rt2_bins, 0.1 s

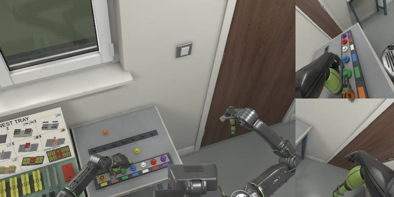R 451 -279 1039, 0 0 -100, 100 0 0, 96, tips 15 -12 123, 21 106 124, 4 106 125, -13 107 122, -28 104 102. L 342 268 824, 2 -5 -100, -50 86 -5, 15, tips 17 -25 107, 18 -67 108, 6 -44 67, -10 -41 59, -22 -40 53. Base. Camera -444 207 2406, 62 -5 -78, -8 -100 0

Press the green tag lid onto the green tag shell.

0 128 128 128 128 128 128 0 128 128 128 128 128 128 128 128 128 128 128 128 128 128 128 139 132 133 128 128 133 219 128 126 128 128 128 128 128 128 130 128 128 128 128 129 128 128 128 128
